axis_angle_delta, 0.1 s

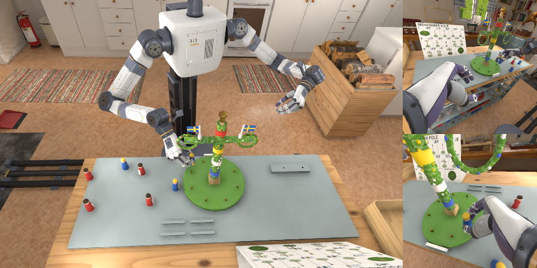R 513 -236 106, 28 60 -75, 89 -46 -3, 18, tips 15 29 124, 24 62 126, 6 63 125, -10 43 56, -22 41 51. L 493 229 215, -30 -65 -70, -84 53 -13, 36, tips 15 -21 125, 24 -73 125, 6 -72 125, -10 -40 66, -22 -39 59. Base. Camera 1055 -495 891, -60 34 -72, 45 89 4

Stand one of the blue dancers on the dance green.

right position: -0.7 4.3 -0.4; rotation: 0.00 0.00 -1.00 1.0; gripper: 0.3; thumb: 0.2 0.9 -0.2; index: 0.0 -0.6 -0.1; middle: 0.0 -0.3 -0.1; ring: 0.0 0.0 0.0; little: 0.0 0.0 0.0
left position: 0.0 0.0 0.0; rotation: -0.84 -0.14 0.53 0.1; gripper: 3.6; thumb: 0.0 -0.1 0.0; middle: 0.0 0.0 0.0; ring: 0.0 0.0 0.0; little: 0.0 0.0 0.0
base: 0.0 0.0 0.0
